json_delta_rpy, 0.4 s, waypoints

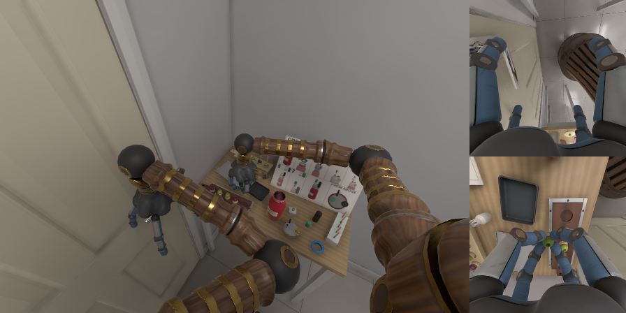R 654 -158 87, 2 0 -100, -8 100 0, 18, tips 0 -17 179, 19 0 179, 0 20 179, -19 0 179. L 470 160 221, 0 0 -100, 0 -100 0, 195, tips 0 110 179, 110 0 179, 0 -110 179, -110 0 179. Base. Camera 118 -18 811, 72 -14 -68, -19 -98 0

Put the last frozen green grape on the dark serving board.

{"right": {"position": {"x": -56.0, "y": 5.0, "z": -2.5}, "rotation": {"roll": 0.1, "pitch": 0.8, "yaw": 0.0}, "grip": 0.02, "thumb": {"thumb_x": 0.0, "thumb_y": 8.5, "thumb_z": -4.3}, "index": {"index_x": -11.4, "index_y": -0.3, "index_z": -5.7}, "middle": {"middle_x": 0.3, "middle_y": -13.4, "middle_z": -6.6}, "ring": {"ring_x": 12.8, "ring_y": 0.2, "ring_z": -6.4}}, "left": {"position": {"x": 0.4, "y": -0.5, "z": 0.2}, "rotation": {"roll": 0.0, "pitch": -0.1, "yaw": 0.0}}, "base": {"forward": -0.1, "left": -0.1, "turn_left": 0.0}}
